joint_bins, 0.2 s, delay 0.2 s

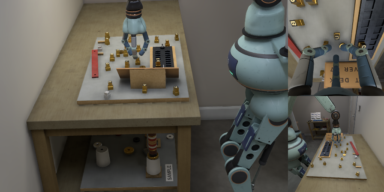R joints -5 32 107 -1 36 -141, 479 43 79, 1 0 -100, -83 55 0, 28, tips 0 -22 147, 19 11 147, -19 11 147. Torso joints 316. Base. Camera 390 1538 722, 4 -87 -49, -100 -2 -4

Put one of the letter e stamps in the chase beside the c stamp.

128 133 121 129 131 110 50 128 128 128 128 128 128 128 128 128 128 128 128 128
